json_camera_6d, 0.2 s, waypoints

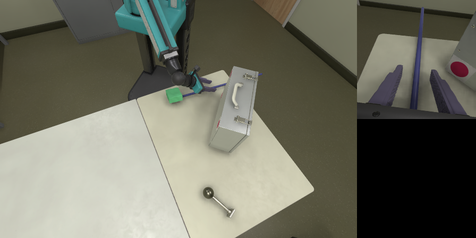R 208 -206 1019, 78 2 63, 33 84 -43, 56. Camera 825, 2 -47 -88
{"arm": {"position": [0.208, -0.206, 1.019], "rotation": [0.534, -0.547, -0.645, 0.334, 0.837, -0.434], "gripper": 0.056}}

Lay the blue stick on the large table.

{"arm": {"position": [0.203, -0.203, 1.019], "rotation": [0.549, -0.548, -0.632, 0.334, 0.836, -0.435], "gripper": 0.056}}
